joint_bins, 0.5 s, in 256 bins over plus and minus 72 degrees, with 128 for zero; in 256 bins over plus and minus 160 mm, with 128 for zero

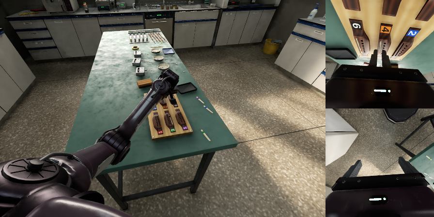R joints -11 141 20 105 -75 48 126, 436 -344 290, 0 0 -100, 0 100 0, 110. L joints 40 18 -12 71 -5 -87 51, 697 351 52, 37 34 -87, -68 73 0, 12. Torso joints 703. Camera 128 40 569, 63 36 -69, 49 -87 0

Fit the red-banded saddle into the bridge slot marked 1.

128 128 128 128 128 128 128 255 128 128 128 126 128 129 128 29 128
